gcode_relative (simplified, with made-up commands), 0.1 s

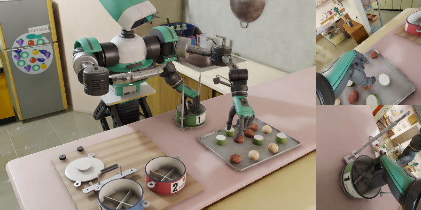R 397 124 47, 16 -6 -99, 66 75 6, 5, tips 15 31 124, 22 59 123, 6 43 74, -10 40 66, -22 39 60. L 654 131 75, -6 -23 -97, -97 23 0, 32, tips 15 -15 125, 15 -79 125, 6 -43 74, -10 -40 66, -21 -39 60. Base. Camera 1362 -645 701, -76 47 -45, 53 85 -1

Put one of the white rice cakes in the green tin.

T1 G91 G1 X2.8 Y-1.8 Z21.6 A0.0 B0.0 C0.0 S6.4
T1 M100 (thumb) -0.2 -3.8 1.0
T1 M100 (index) -2.5 2.0 1.8
T2 G91 G1 X0.0 Y0.0 Z0.0 A0.0 B0.0 C0.0 S31.6
